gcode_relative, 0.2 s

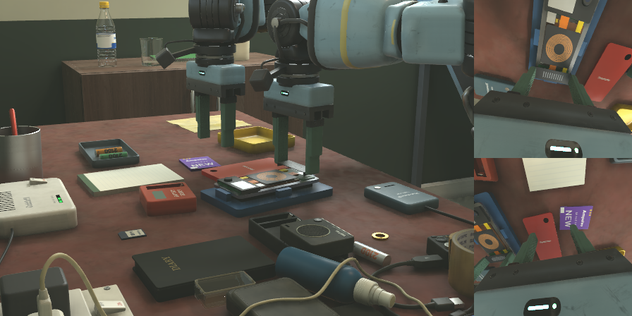R 588 -137 65, 0 0 -100, 19 -98 0, 65. L 511 9 48, 0 0 -100, 19 -98 0, 65. Camera 954 828 300, -37 -89 -26, -92 39 0

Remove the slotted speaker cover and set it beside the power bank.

T1 G91 G1 X-6.4 Y32.4 Z3.6
T2 G91 G1 X-4.1 Y18.7 Z10.5 A0.0 B0.0 C0.0 S59.3
